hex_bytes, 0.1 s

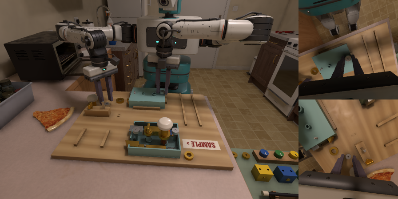R -192 379 595, 0 100 0, -66 0 -75, 34. L 60 356 639, 0 100 0, 96 0 -30, 27. Base. Camera 1331, 0 53 85, 100 0 0

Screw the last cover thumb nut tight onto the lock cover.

800800800800800800BB28008008008007FF55BC90800800800
